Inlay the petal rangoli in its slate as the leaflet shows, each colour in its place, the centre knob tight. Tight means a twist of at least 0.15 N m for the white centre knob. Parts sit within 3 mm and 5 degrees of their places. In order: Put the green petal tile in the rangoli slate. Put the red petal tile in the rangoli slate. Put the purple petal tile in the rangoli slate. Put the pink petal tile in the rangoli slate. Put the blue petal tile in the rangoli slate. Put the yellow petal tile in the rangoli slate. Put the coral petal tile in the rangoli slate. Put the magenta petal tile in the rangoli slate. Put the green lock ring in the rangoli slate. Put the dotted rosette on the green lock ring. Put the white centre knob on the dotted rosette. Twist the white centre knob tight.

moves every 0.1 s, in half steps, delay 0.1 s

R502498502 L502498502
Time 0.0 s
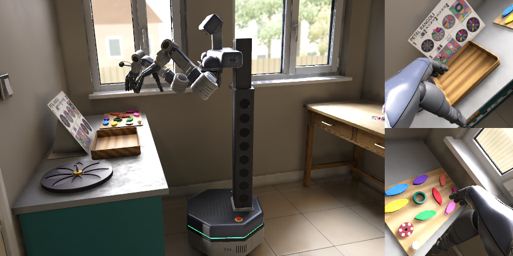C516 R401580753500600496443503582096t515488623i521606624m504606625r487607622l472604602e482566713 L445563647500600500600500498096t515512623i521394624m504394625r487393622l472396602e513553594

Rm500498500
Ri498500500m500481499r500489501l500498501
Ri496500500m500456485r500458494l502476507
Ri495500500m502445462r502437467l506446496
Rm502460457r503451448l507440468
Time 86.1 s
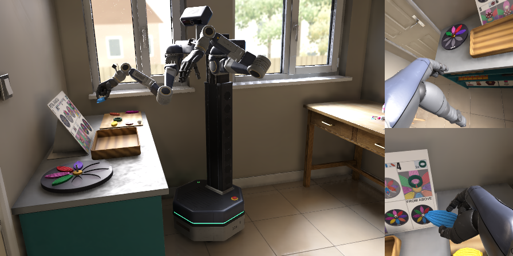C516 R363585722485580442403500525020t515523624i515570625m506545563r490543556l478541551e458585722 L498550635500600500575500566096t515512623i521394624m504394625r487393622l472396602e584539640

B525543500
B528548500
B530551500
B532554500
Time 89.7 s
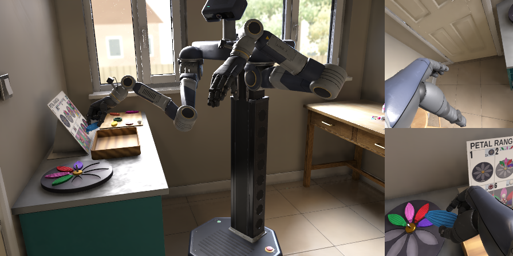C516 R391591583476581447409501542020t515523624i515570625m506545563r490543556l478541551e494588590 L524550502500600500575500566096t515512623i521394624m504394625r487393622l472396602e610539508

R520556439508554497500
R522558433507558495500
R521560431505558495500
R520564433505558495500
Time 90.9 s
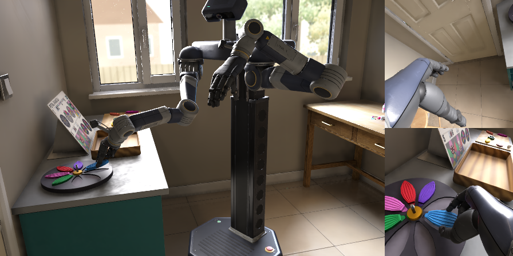C516 R398622555454588488472499596020t515523624i515570625m506545563r490543556l478541551e491579585 L524550502500600500575500566096t515512623i521394624m504394625r487393622l472396602e610539508

hold
R500508502498500500500
R500514502496498501500
R501514504t503516496i502485497l500501500
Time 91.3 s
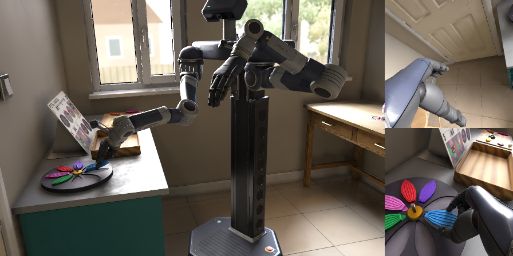C516 R398623555454587486472500596020t515523624i515570625m506545563r490543556l478541551e491580585 L524550502500600500575500566096t515512623i521394624m504394625r487393622l472396602e610539508

R501510504
R496506502
R492502501
R492500499498500502500
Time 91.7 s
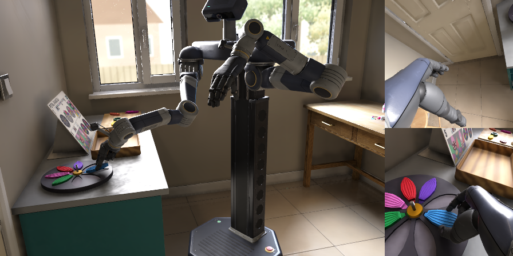C516 R397625555454587486471500596019t516523624i515571626m506545563r490543556l478542551e490580585 L524550502500600500575500566096t515512623i521394624m504394625r487393622l472396602e610539508

R496500501499500506500
R498506502498500512500
R500514502494500517500
R502514504492500519500
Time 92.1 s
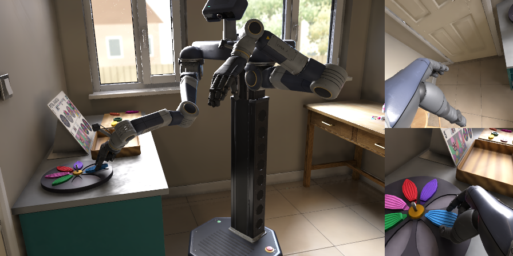C516 R397626555447583484472500596019t515524624i515571626m506545563r490543556l478542551e492583587 L524550502500600500575500566096t515512623i521394624m504394625r487393622l472396602e610539508

R502510504494500517500t501511497i501488497
R500504502497500510500t500504499i500496499
Rt500499500i500501500
R500502502t500498500i500502500
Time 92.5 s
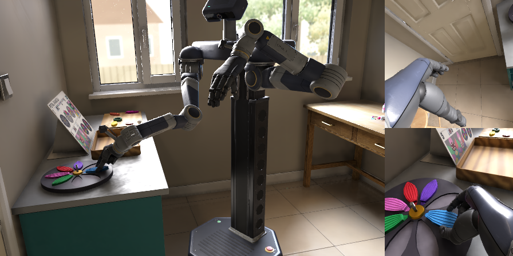C516 R398627555440578482472500596021t514523624i514572625m506545563r490543556l478542551e495586589 L524550502500600500575500566096t515512623i521394624m504394625r487393622l472396602e610539508

Rt501497500i501503500
Rt500495500i500504500
Rt500493500i500506500m500499505r500499502l501498502
R501500504t500493500m500498507r500498506l500499503
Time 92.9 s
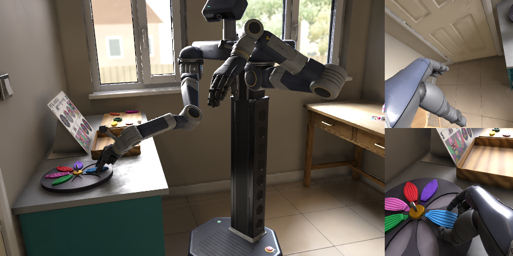C516 R398627555440578482472500596027t515518624i515575625m506544564r490542557l478541552e495586589 L524550502500600500575500566096t515512623i521394624m504394625r487393622l472396602e610539508

Rt500495501i500505500m500499507r500499504l501498505
Rm500500506r500499503
Rr500500502l500500502
Rt499499500i500499500l500500502
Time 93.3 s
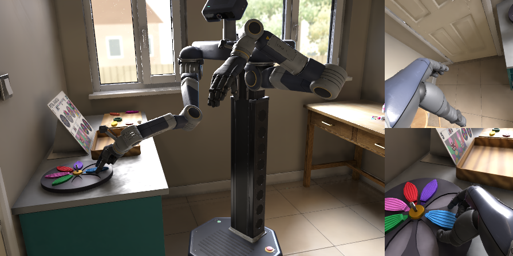C516 R398627555440578482472500596033t516514625i515580625m506543573r490541562l479540556e495587589 L524550502500600500575500566096t515512623i521394624m504394625r487393622l472396602e610539508

Rt499505500i500495500r500500504l500500503
Rt500512498i501489499m500500498r500500501l501500501
Rt500518497i501484498m500500497r500500497l501501498
Ri501488498r500500498l501500498
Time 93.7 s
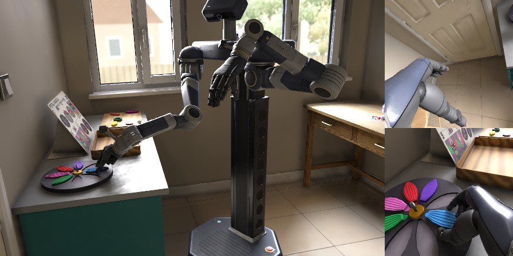C516 R398627555440578482472500596020t516522624i516572625m506543572r490541563l479540557e495587589 L524550502500600500575500566096t515512623i521394624m504394625r487393622l472396602e610539508

Rt500505499i501495499
R500496502t499497500i500503500m500500502r500500502l500500502
R500494502t499492501i499508501m500500504r500500502l500500502
R500492502t499491501i499508501r500500502e503492494
R501488504r500500502l500499501
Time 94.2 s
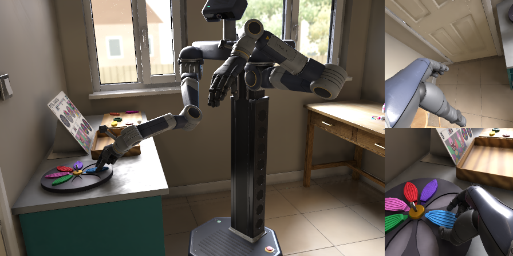C516 R398627555440578482472500596027t515518624i515577625m506543573r490541564l479540558e495586589 L524550502500600500575500566096t515512623i521394624m504394625r487393622l472396602e610539508

R500486502t500498500
R500490502l500500501
Rr500500501
hold
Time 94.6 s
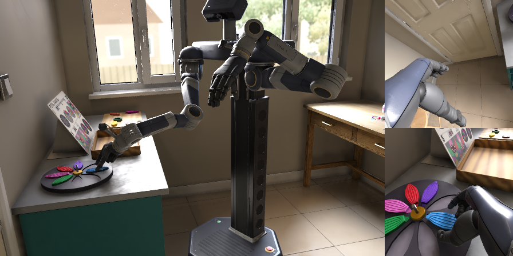C516 R398625555440578482472500596033t515514624i515580626m506543574r490541566l479539560e496585588 L524550502500600500575500566096t515512623i521394624m504394625r487393622l472396602e610539508

hold
R501486504
R499470508t500498500i500501500
R494458535501494494500
R491456568502486488500
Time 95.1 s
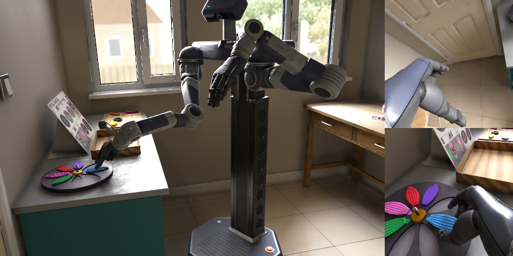C516 R397621556441579482471500596034t515513624i515580626m506543574r490541566l479539560e498585588 L524550502500600500575500566096t515512623i521394624m504394625r487393622l472396602e610539508

R484464599506480483500
R481474619509476479500e516514512
R478482628511474478500e505508507
R478488628513472478500e489506505
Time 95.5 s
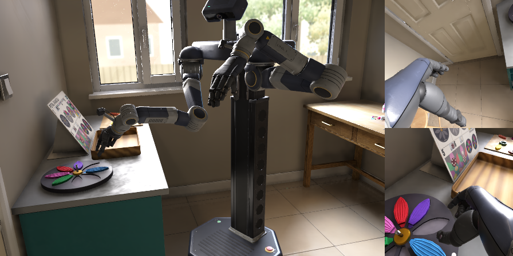C516 R394614578456587478456501590035t515512624i515581626m506543574r490541566l479539560e501588591 L524550502500600500575500566096t515512623i521394624m504394625r487393622l472396602e610539508

R480490626513472478500e474504503
R480492626516474480500e460502501
R480494628516474482500e448502503
R480496628518472482500e439500508
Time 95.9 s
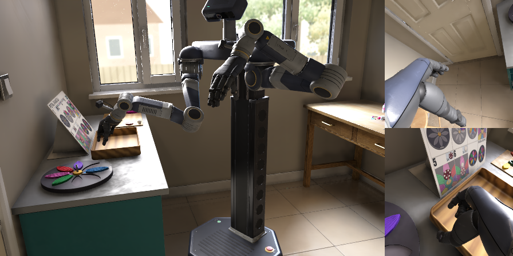C516 R391612605475595480439500579035t515512624i515581626m506543574r490541566l479539560e493589591 L524550502500600500575500566096t515512623i521394624m504394625r487393622l472396602e610539508

R480496626518472482500
R480500626518474482500
R482500625520474483500
R482500623520472485500
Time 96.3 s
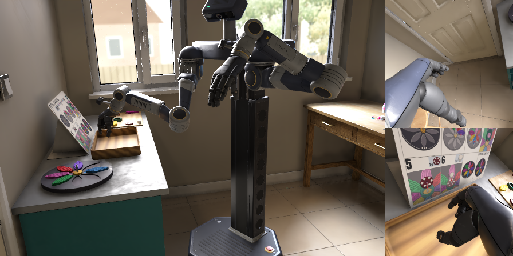C516 R387612633492599489424501566035t515512624i515581626m506543574r490541566l479539560e477589596 L524550502500600500575500566096t515512623i521394624m504394625r487393622l472396602e610539508

R482500623521472487500
R482502623523472487500e427500544
R482504623523474489500e432498549
R482504623523474491500e439502556
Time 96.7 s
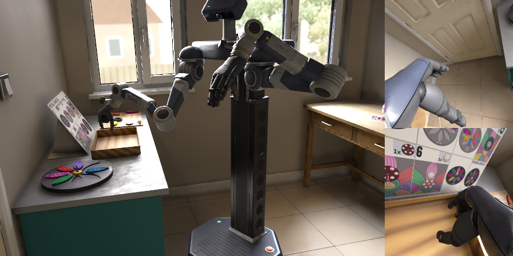C516 R383612660503600504413501548035t515512624i515581626m506543574r490541566l479539560e460589606 L524550502500600500575500566096t515512623i521394624m504394625r487393622l472396602e610539508

R484506623523472491500
R483506621523472491500
R485508621525474493500
R485510621526474495500
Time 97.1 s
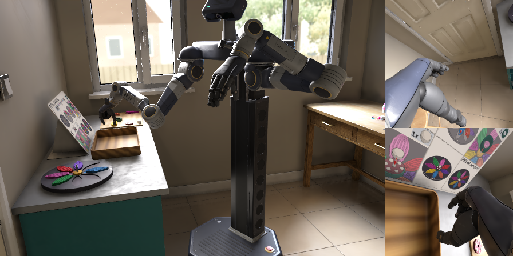C516 R379614688508597522405501530035t515512624i515581626m506543574r490541566l479539560e449590621 L524550502500600500575500566096t515512623i521394624m504394625r487393622l472396602e610539508

R485510621526474497500e469500571
R485512621526472499500e473498572
R485516621524472499500
R485520619524474501500
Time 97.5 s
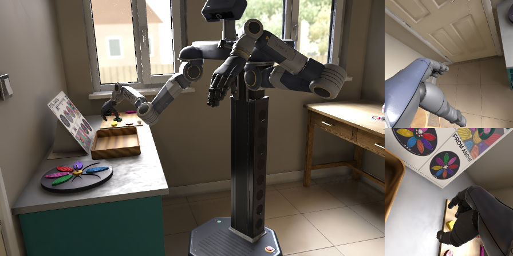C516 R376616715505591541400501510035t515512624i515581626m506543574r490541566l479539560e443590638 L524550502500600500575500566096t515512623i521394624m504394625r487393622l472396602e610539508

R485522607522476501500
R489524590520480501500
R494522561514486502500
R498520531508492503500
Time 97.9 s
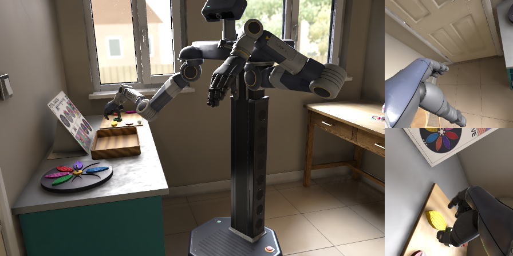C516 R373621738498584555400501494035t515512624i515581626m506543574r490541566l479539560e442590652 L524549503500600500575500566096t515512623i521394624m504394625r487393622l472396602e610539508

R499512510
hold
R500498500
hold
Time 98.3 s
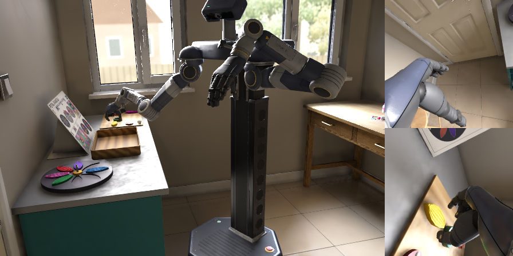C516 R372623740495582557400500492035t515512624i515581626m506543574r490541566l479539560e442591653 L524550502500600500575500566096t515512623i521394624m504394625r487393622l472396602e610539508

R500500500
R500510498
R502520498500498502500
R502522498
R502518500t500505500i500496500
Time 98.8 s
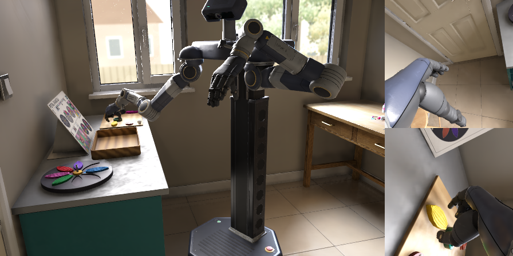C516 R372626740494582557400499491035t515512624i515581626m506543574r490541566l479539560e443592653 L524550502500600500575500566096t515512623i521394624m504394625r487393622l472396602e610539508

R500512500t500512500i500488500e498498496
R502506502t500512500i500487500
Rt500510500i500493500
Rt500499500i500496499
